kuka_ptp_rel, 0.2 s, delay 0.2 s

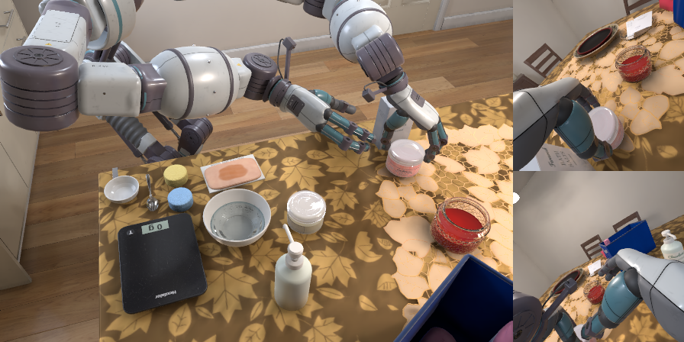R joints -40 127 64 122 10 -70 172, 848 -177 203, 77 49 -41, 57 -81 11, 108, tips 21 -7 153, 30 122 155, 6 122 154. L joints 117 15 -79 72 45 -79 65, 957 -53 76, 0 1 -100, -99 -13 0, 81, tips 22 -9 153, 30 -110 155, 5 -110 155. Torso joints 284. Camera 1009 -897 768, -36 61 -71, 87 49 -1

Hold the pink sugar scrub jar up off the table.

R: GRIP(107.7)
L: PTP_REL {A1 2.14, A2 0.30, A3 1.39, A4 -0.46, A5 4.62, A6 1.89, A7 -8.43}
L: GRIP(66.3)
L: SET_thumb({thumb_x 0.1, thumb_y 1.9, thumb_z 1.4})
L: SET_index({index_x 0.4, index_y -1.1, index_z 0.4})
